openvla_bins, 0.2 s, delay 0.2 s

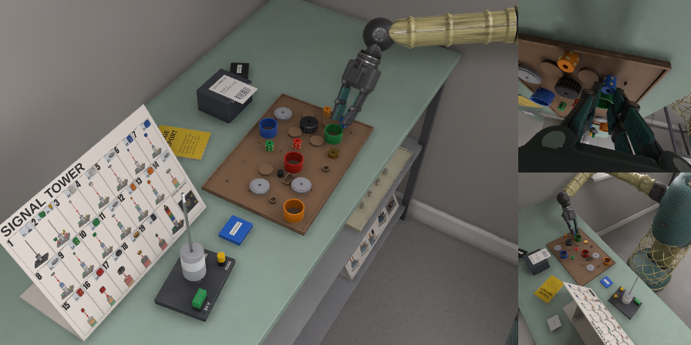R 226 -151 1584, -37 89 26, 79 45 -42, 21. Base. Camera 1122, 0 -68 -74

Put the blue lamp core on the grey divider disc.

119 121 105 128 134 135 24 128 128 128
